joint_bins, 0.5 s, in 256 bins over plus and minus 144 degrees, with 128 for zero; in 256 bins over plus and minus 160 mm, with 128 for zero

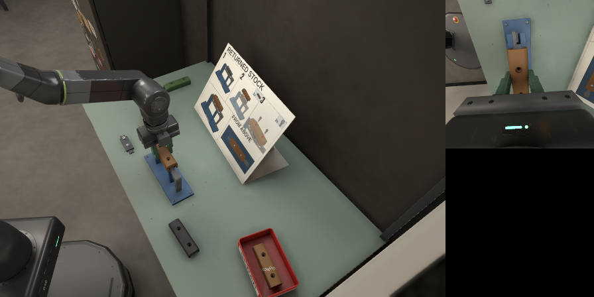R joints -36 36 79 0 65 -82, 515 251 131, 0 0 -100, 88 47 0, 35. Torso joints 394. Base. Camera 640 -331 865, 7 62 -78, 100 -8 2

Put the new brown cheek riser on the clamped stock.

128 128 128 128 128 128 116 128 128 128 128
